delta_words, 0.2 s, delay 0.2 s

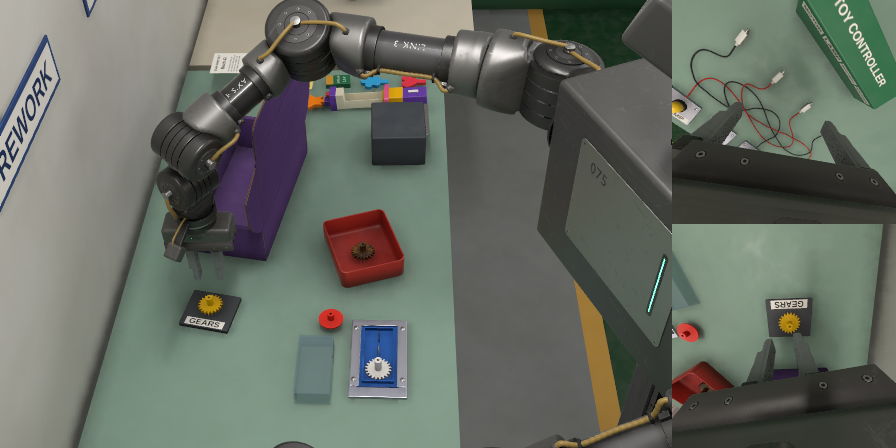R -263 1133 1037, 1 100 0, -100 1 6, 27. L -159 1098 488, 0 100 0, -52 0 86, 110. Camera 1240, -3 70 71, 100 4 0

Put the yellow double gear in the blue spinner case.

R left 7 down 41 away 5 tipaway 0 L right 0
